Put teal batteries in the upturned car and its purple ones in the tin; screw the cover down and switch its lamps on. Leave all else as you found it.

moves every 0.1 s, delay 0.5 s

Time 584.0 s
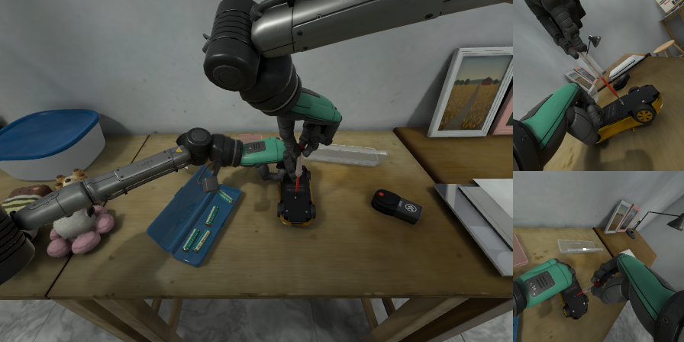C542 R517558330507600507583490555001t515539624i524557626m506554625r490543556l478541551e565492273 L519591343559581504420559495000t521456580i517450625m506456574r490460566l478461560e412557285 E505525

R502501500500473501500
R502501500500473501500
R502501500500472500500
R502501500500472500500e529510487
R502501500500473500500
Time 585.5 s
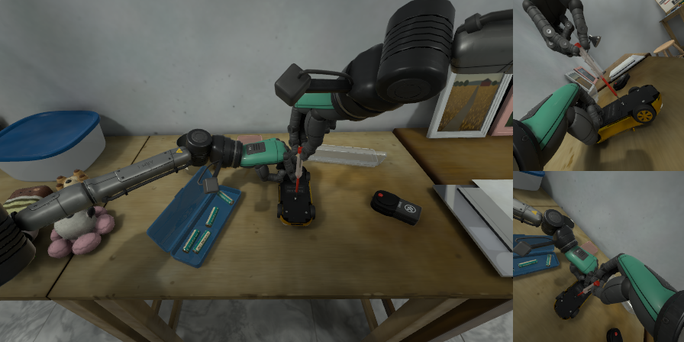C542 R518559330494599508469490595001t516539624i524557626m506553625r490543556l478541551e601501258 L519591343559581504420559496000t521456580i517450625m506456574r490460566l478461560e412558285 E505525

hold
R501501501500498500500
R501501501500494500500
R501501501500490500500
R501501501500488500500
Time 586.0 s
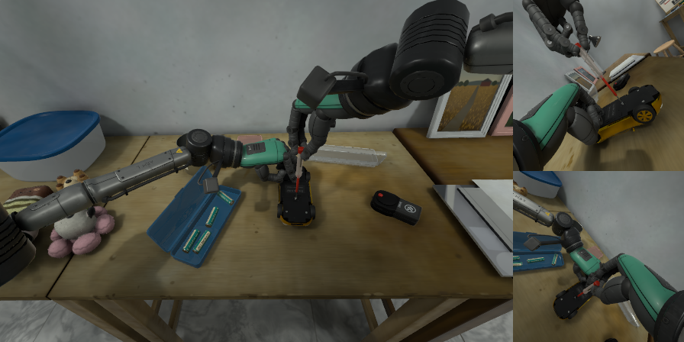C542 R519559330492599508459490591001t516539624i524557626m506553625r490543556l478541551e604504257 L519591343559581504420559495000t521456580i517450625m506456574r490460566l478461560e412558285 E505525

R501501501500484500500
R501501501499481500500
R501501502499478500500e503512503
R502501502500477500500
R501501502500476500500
R501501502500475500500
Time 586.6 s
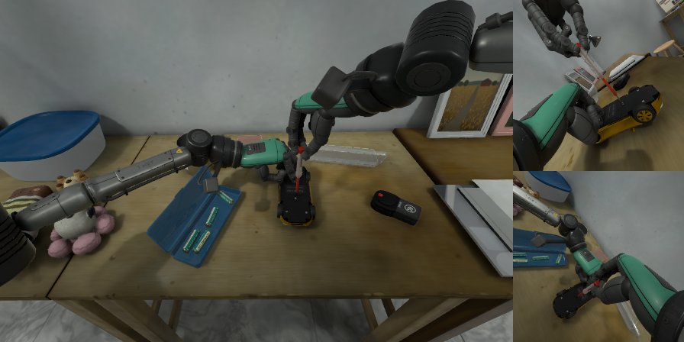C542 R519559330491599507449489585001t516539624i524557626m506553625r490543556l478541551e605506257 L519591343559581504420559495000t521456580i517450625m506456574r490460566l478461560e412558285 E505525

R500501502500475500500
R501501502500475500500
R501501502499476500500
R500501502499476500500e486509516
R499501502500475500500
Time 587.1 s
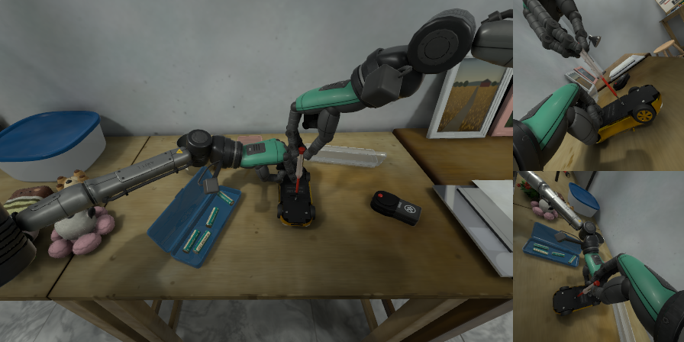C542 R519559330490599503421490561001t516539624i524557626m506553625r490543556l478541551e606513259 L519591343559581504420559495000t521456580i517450625m506456574r490460566l478461560e413558285 E505525

R499501502500475500500
R500501502500475500500
R500501502499476500500e477504518
R500501502499477499500
R499501502500478499500
